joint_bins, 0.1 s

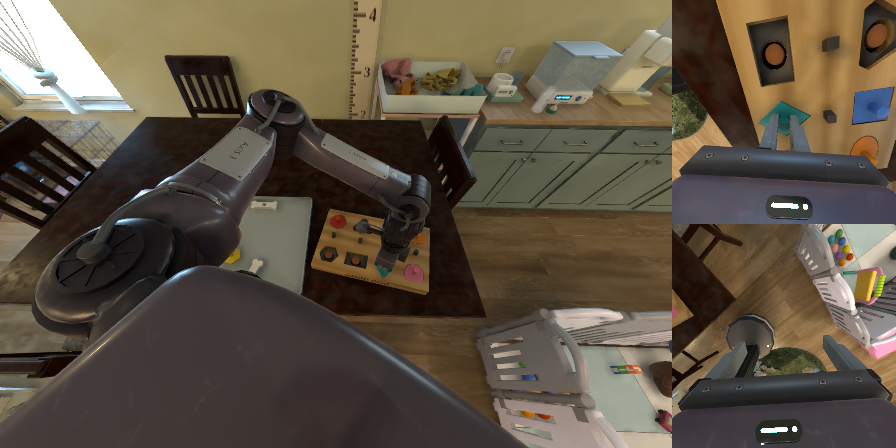R joints -15 131 8 108 -66 34 124, 431 -410 300, 0 0 -100, 0 -100 0, 110. L joints 87 25 -112 99 -68 -7 79, 432 83 51, 0 0 -100, 99 12 0, 15. Torso joints 884. Base. Head 35 55. Camera 116 39 669, 47 33 -82, 57 -82 0

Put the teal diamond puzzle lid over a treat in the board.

128 128 128 128 128 128 128 255 127 128 128 128 128 128 130 78 128 128 128 128 128 128
